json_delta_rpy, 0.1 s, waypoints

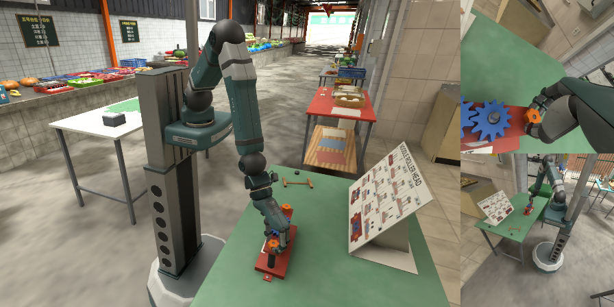R 486 -320 107, -3 -3 -100, 82 -58 0, 22, tips 14 28 124, 25 65 125, 6 64 125. Base. Camera 590 -863 652, -37 82 -44, 91 41 1

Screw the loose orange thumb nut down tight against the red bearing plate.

{"arm": {"position": {"x": -0.8, "y": -0.4, "z": 0.1}, "rotation": {"roll": 8.9, "pitch": -6.0, "yaw": -16.1}, "grip": 0.07, "thumb": {"thumb_x": 4.1, "thumb_y": 27.8, "thumb_z": -10.8}, "index": {"index_x": -3.4, "index_y": -15.0, "index_z": -5.1}, "middle": {"middle_x": 0.0, "middle_y": -15.4, "middle_z": -6.6}}, "base": {"forward": -0.1, "left": 0.0, "turn_left": 0.0}}
